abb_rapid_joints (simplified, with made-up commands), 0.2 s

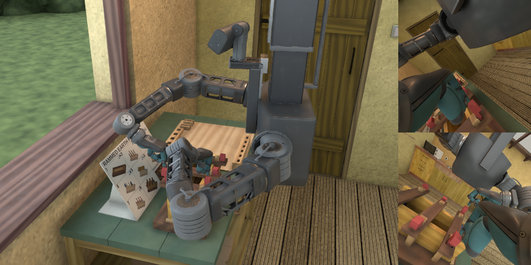R joints 98 13 -109 71 149 -99 -115, 432 -17 250, -24 4 -97, -95 19 24, 0, tips 21 44 80, 17 47 124, 6 43 75, -10 40 67. L joints 82 53 -90 134 119 -49 -49, 259 19 249, -11 -22 -97, 43 87 -25, 0, tips 21 -44 80, 17 -48 125, 6 -43 75, -10 -40 66. Torso joints 397. Base. Camera 145 1328 1104, 10 -88 -46, -99 -11 0
T_ROB_R: MoveAbsJ [98.1,13.4,-108.7,71.4,149.3,-99.5,-115.1], v10, fine, tool0;
T_ROB_R: g_MoveTo 0.0;
T_ROB_R: Set_thumb [20.8,43.8,80.3];
T_ROB_R: Set_index [17.4,47.0,124.3];
T_ROB_R: Set_middle [6.1,43.1,74.8];
T_ROB_R: Set_ring [-9.9,40.2,66.6];
T_ROB_L: MoveAbsJ [82.5,53.0,-89.9,134.5,118.9,-49.4,-49.2], v10, fine, tool0;
T_ROB_L: g_MoveTo 0.0;
T_ROB_L: Set_thumb [21.1,-44.3,80.4];
T_ROB_L: Set_index [17.1,-48.2,124.7];
T_ROB_L: Set_middle [6.2,-43.4,74.6];
T_ROB_L: Set_ring [-10.0,-40.1,65.8];
Set_torso [397.5];
Set_base [0.0,0.0,0.0];

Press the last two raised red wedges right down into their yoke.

T_ROB_R: MoveAbsJ [97.7,13.4,-108.9,71.0,148.9,-99.5,-115.5], v30, fine, tool0;
T_ROB_R: Set_thumb [20.8,43.9,80.3];
T_ROB_R: Set_index [17.2,47.7,125.3];
T_ROB_R: Set_middle [6.1,43.1,74.7];
T_ROB_R: Set_ring [-9.9,40.2,66.5];
T_ROB_L: MoveAbsJ [81.9,53.3,-90.4,134.6,118.2,-49.1,-49.6], v30, fine, tool0;
T_ROB_L: Set_thumb [20.9,-44.3,79.9];
T_ROB_L: Set_index [17.1,-48.1,124.8];
T_ROB_L: Set_middle [6.1,-43.0,74.3];
T_ROB_L: Set_ring [-10.0,-40.0,65.7];
